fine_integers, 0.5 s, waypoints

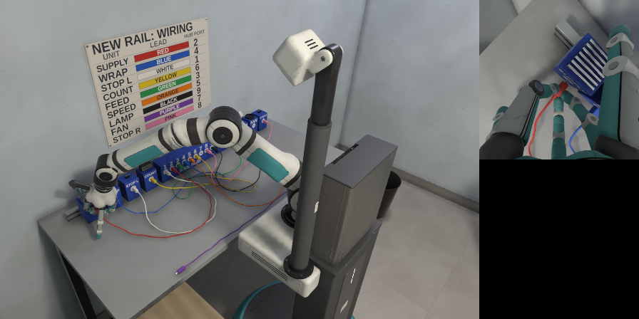R 633 463 63, 39 14 -91, -14 -97 -21, 8, tips 0 -12 146, 104 -34 136, 6 9 147, -8 10 145, -101 -33 138. Base. Camera -408 812 969, 57 -60 -57, -72 -69 1
63292,46279,6271,-28973,2668,-5738,783,0,-1211,14608,10446,-3382,13650,566,915,14665,-829,985,14524,-10087,-3283,13832,0,0,0

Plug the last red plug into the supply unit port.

64489,46307,6425,-28934,2667,-5805,455,-100,1090,12984,9786,-3180,14068,-539,-970,13249,551,-712,13071,-8960,-2946,14511,-20,3,7
